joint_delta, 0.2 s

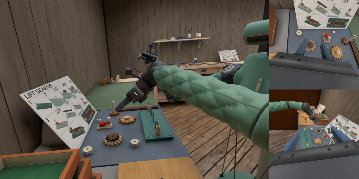R joints 51 40 -8 117 -72 72 -40, 683 -211 316, 22 96 -17, 91 -14 39, 110. L joints 97 53 -83 116 -122 69 56, 836 197 164, 76 -14 -64, -20 -98 -2, 46. Torso joints 482. Base. Camera 760 763 380, 2 -97 -25, -100 0 -7

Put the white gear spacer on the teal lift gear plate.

R499500500501500500500500 L496450488449525492472500 B500500500
